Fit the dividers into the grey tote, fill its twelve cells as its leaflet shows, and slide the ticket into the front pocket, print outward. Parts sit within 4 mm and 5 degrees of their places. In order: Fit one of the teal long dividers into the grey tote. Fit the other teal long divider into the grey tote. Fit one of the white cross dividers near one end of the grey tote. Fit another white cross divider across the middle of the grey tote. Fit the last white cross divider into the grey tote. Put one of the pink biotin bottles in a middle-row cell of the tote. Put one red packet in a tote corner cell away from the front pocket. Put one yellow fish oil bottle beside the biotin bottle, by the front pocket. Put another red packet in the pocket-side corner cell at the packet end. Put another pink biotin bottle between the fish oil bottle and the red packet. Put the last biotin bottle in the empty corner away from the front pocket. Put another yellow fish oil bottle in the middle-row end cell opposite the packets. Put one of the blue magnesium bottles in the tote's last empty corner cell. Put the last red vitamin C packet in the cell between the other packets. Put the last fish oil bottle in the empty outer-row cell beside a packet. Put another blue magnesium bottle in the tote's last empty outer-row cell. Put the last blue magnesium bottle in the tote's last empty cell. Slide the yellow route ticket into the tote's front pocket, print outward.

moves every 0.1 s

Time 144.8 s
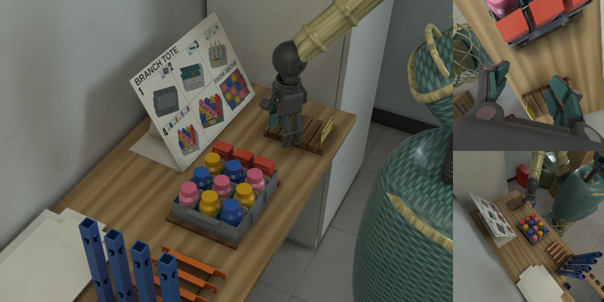C543 R536762556499600501469499595080e631632570

R534500523500519500505
R534499523500519500500
R534500522501519499504
R533500523501519499500e529496491
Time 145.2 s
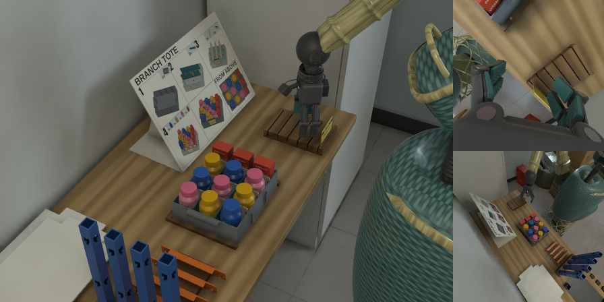C543 R551762566499600500497500600090e646630566

R533500522500519500505e531499494
R530500521500517500500e535507506
R528501518500515499500e542522528
R525506518500515499500e543531539
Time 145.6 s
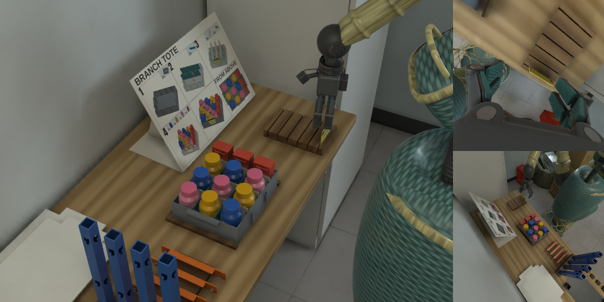C543 R564763575499600500523500597095e662634571

R524515518500517500500e533528532
R519521513501516500500e516517519
R510521506501513499503e498506508
R503517502500508499500e489499502
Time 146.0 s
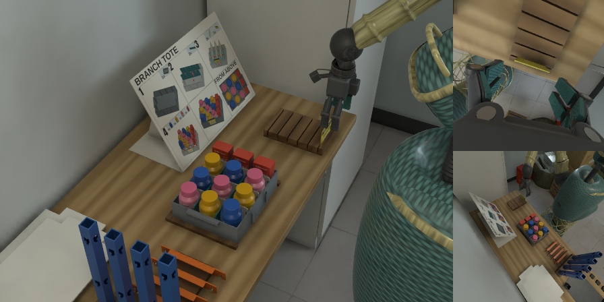C543 R572770581498600500545501589095e671642581

R500512501e490498500
R501507500501501500500e494498500
hold
hold
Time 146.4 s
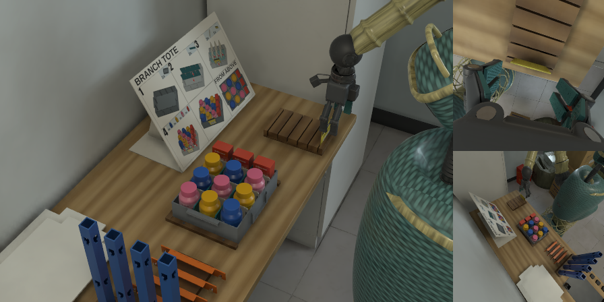C543 R573774581499600500548500588098e668642581

hold
hold
R499512500
R498521500500499500478
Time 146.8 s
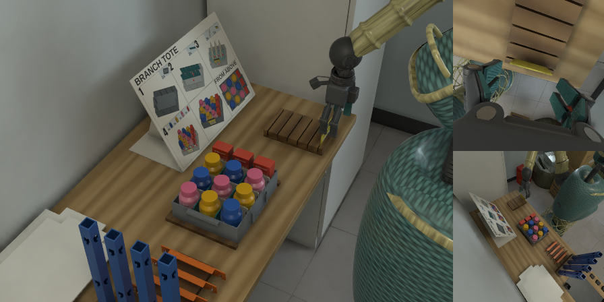C543 R572777581499600500547500588098e666642581

R498517500
R499506500500500500500
hold
hold
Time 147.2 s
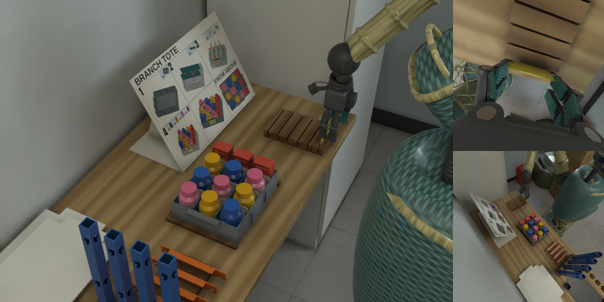C543 R572780581499600500547500588079e662642583

hold
R499483498e514500496
R496467494
R487466480499500500500
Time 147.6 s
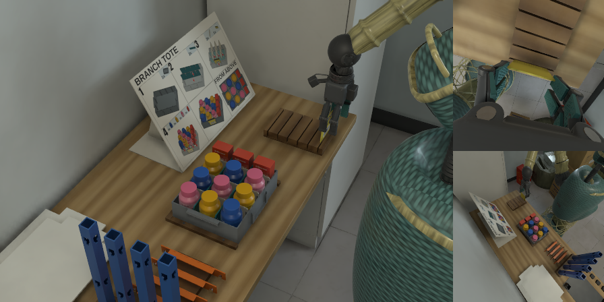C543 R571771579498600500547500588079e667641580

R476475465498500500500e486488488
R468485457e471486488
R467491455498500501500e463486488
R468493453e460487487
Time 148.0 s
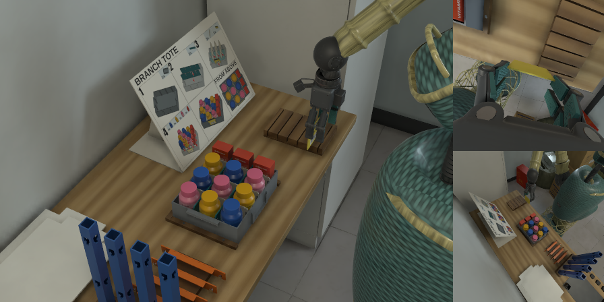C543 R558765561498600498547502588079e656635574

R467493453498500501500e460488487
R467494453e460491486
R466494453497500501500e461492485
R467495453e462493484
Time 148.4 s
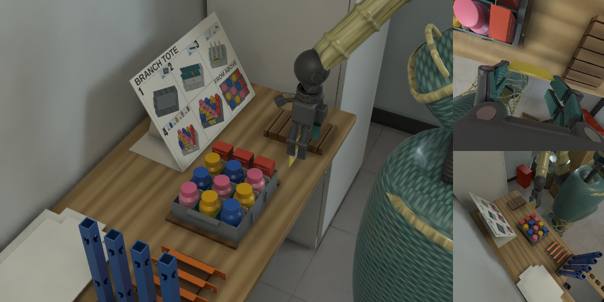C543 R544762541498600496547504588079e639630566

R467494453497500501500e462494483
R466494453e463495482
R466495453498500502500e463496481
R467497454498500502500
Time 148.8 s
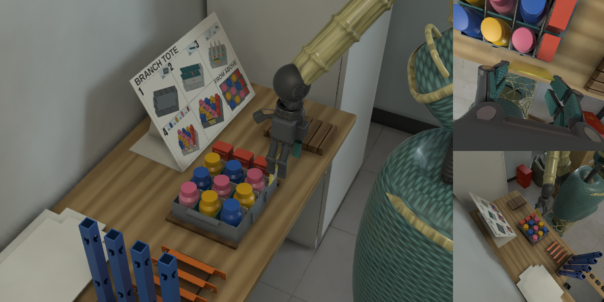C543 R530760521496600495547506588079e622627557

R470500457497500501500
R478509468
R486517481
R494516492
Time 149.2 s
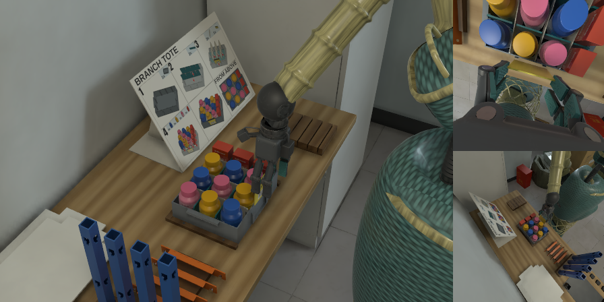C543 R522764509496600493547508588079e608627549

R498509498
R501504500
R501502500
hold
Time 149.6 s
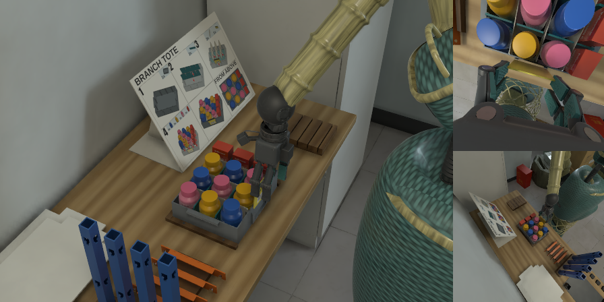C543 R522766509496600492547509588079e606628549

hold
hold
R498501500499500500500
R496501501498500499500
R496504501498500499500
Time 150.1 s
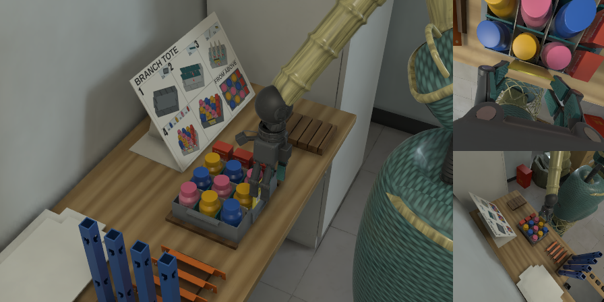C543 R521766509497599490547510588079e605629551

R498506501
R500504500501500500500
R501502500502500499500
R500502499504500498500e493499489
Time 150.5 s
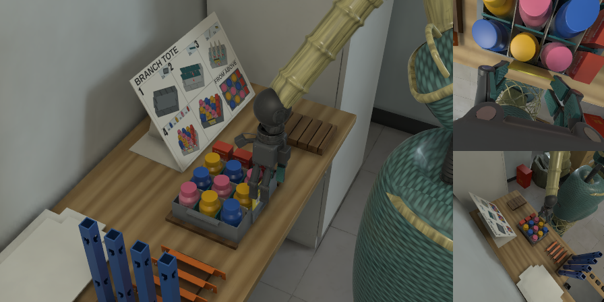C543 R521768509498600492547508588079e603629550

R498504498505500497500
R498507497505500497500
R498511497504500498500
R499514498
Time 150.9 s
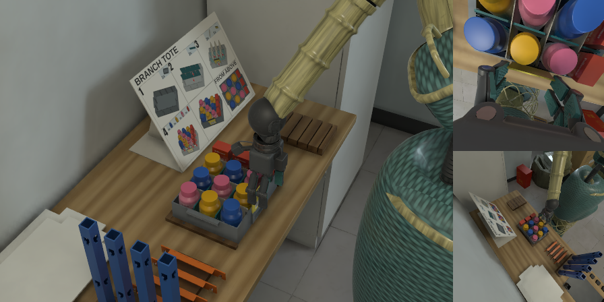C543 R520772508501600498547501588079e597629543

R500515499501500500500
R500512500
R500507500500500500510
hold
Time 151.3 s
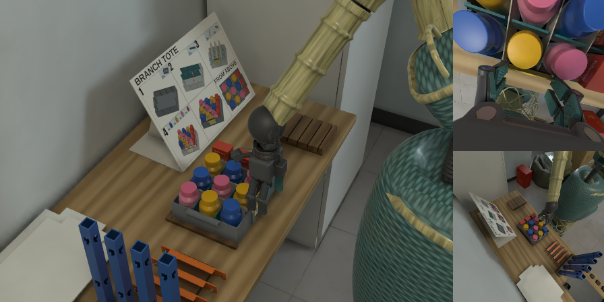C543 R520776508501600499547501588083e593629541

hold
hold
hold
hold
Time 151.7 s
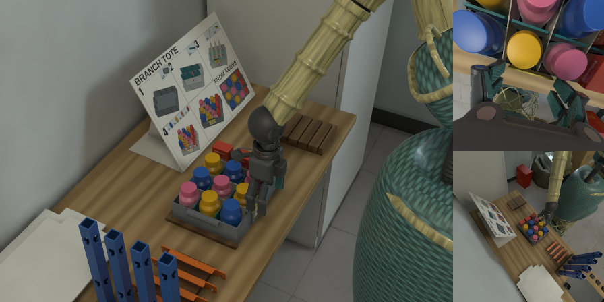C543 R520776508501600499547501588089e593630541

R500484500
R500466500500500500515
R500453499e534490509
R500450499500500500522e534492510
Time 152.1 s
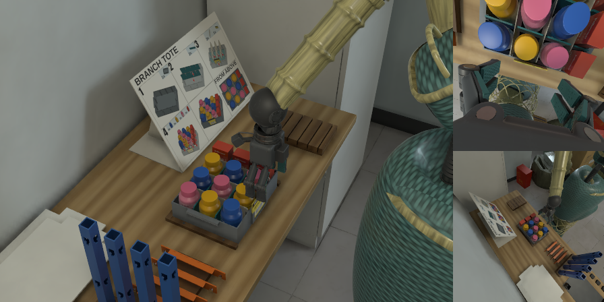C543 R520761508501600499547501588110e603627543

R499455500
R500465500e520499512
R500480499e509502513
R499494500e501502506
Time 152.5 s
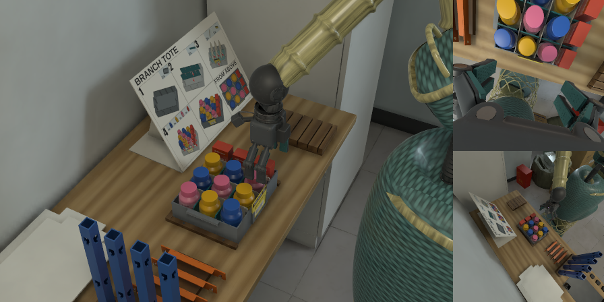C543 R520749508501600499547501588112e612625548

hold
hold
hold
hold
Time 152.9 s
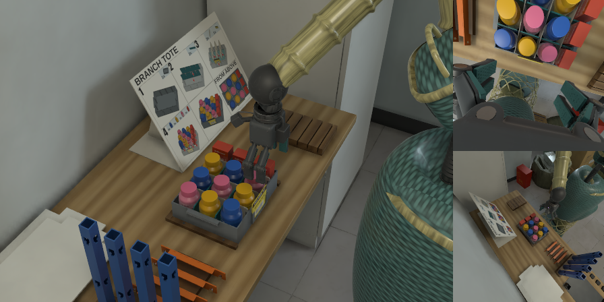C543 R520749508501600499547501588112e612625548

hold
hold
hold
hold
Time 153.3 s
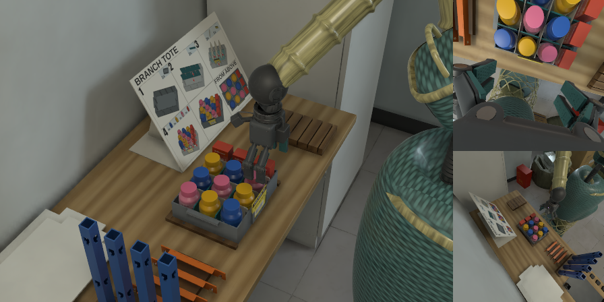C543 R520749508501600499547501588112e612625548

hold
hold
hold
hold
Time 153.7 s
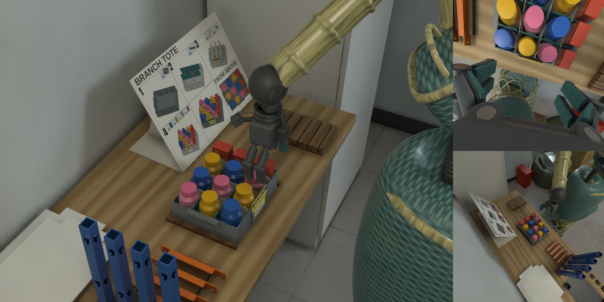C543 R520749508501600499547501588112e612625548

done
